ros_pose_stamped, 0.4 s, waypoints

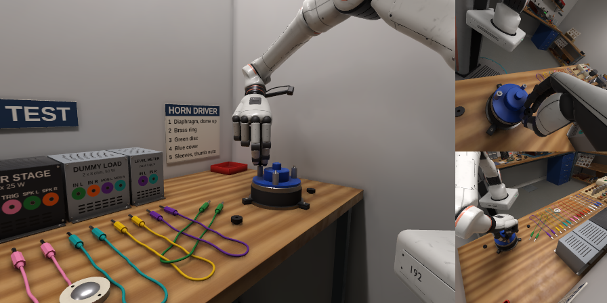R 356 -470 916, 0 0 -100, 11 99 0, 17, tips 21 47 176, 33 86 177, 9 85 177, -14 57 86, -29 57 77. Base. Camera 422 260 1038, 4 -99 -14, -100 -4 0
pose: {position: {x: 0.3556, y: -0.4702, z: 0.9158}, orientation: {x: -0.055, y: -0.998, z: -0.002, w: 0.002}}
gripper: {position: 0.0168}
thumb: {thumb_x: 0.0214, thumb_y: 0.0473, thumb_z: 0.1762}
index: {index_x: 0.0334, index_y: 0.0856, index_z: 0.1773}
middle: {middle_x: 0.0086, middle_y: 0.0852, middle_z: 0.1769}
ring: {ring_x: -0.0136, ring_y: 0.0572, ring_z: 0.0857}
little: {little_x: -0.0295, little_y: 0.0565, little_z: 0.0773}
base: {forward: 0.0000, left: 0.0000, turn_left: 0.000}

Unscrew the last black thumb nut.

pose: {position: {x: 0.3555, y: -0.4694, z: 0.9160}, orientation: {x: 0.249, y: -0.968, z: -0.002, w: -0.001}}
gripper: {position: 0.0018}
thumb: {thumb_x: 0.0224, thumb_y: 0.0600, thumb_z: 0.1725}
index: {index_x: 0.0325, index_y: 0.0807, index_z: 0.1757}
middle: {middle_x: 0.0085, middle_y: 0.0811, middle_z: 0.1753}
ring: {ring_x: -0.0141, ring_y: 0.0582, ring_z: 0.0814}
little: {little_x: -0.0301, little_y: 0.0584, little_z: 0.0727}
base: {forward: 0.0000, left: 0.0001, turn_left: 0.000}
